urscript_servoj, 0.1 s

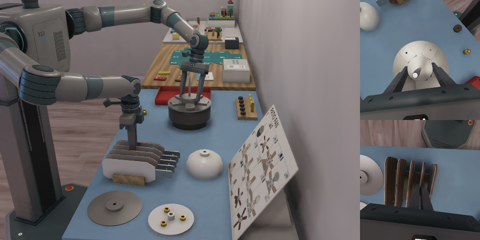R joints 86 34 -105 108 -99 75 -114, 557 -147 75, 0 0 -100, -16 99 0, 5. L joints 95 50 -112 88 -67 66 -73, 632 301 133, -7 -31 -95, -97 23 0, 80. Torso joints 712. Base. Camera 1147 -1209 771, -32 85 -43, 94 35 -1
servoj([1.4981, 0.5943, -1.8366, 1.8828, -1.7280, 1.3007, -1.9819]) # right
rq_move(245) # right
servoj([1.6632, 0.8684, -1.9540, 1.5375, -1.1720, 1.1434, -1.2725]) # left
rq_move(96) # left
set_torso([0.712])
set_base([0.000, 0.000, 0.0000])

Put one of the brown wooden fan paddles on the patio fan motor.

servoj([1.4977, 0.5958, -1.8370, 1.8856, -1.7306, 1.2995, -1.9799]) # right
rq_move(255) # right
servoj([1.6643, 0.8703, -1.9418, 1.5375, -1.1489, 1.1424, -1.2724]) # left
rq_move(117) # left
